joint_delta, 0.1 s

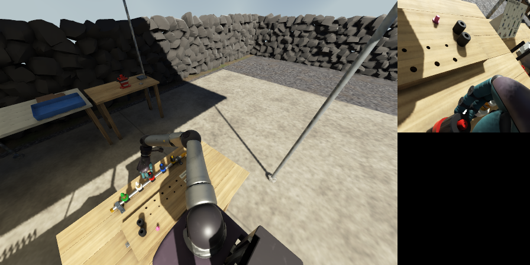R joints 37 88 62 61 142 -79 66, 566 -18 75, -1 -2 -100, -54 84 -1, 25, tips 16 24 124, 24 64 125, 6 63 124, -11 43 56, -22 42 51. Torso joints 850. Base. Camera 0 92 890, 51 -53 -68, -72 -69 0

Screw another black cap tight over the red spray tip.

R531501507535503556564485t504531489i498485496m499488495r500500500l501500500 B500500500
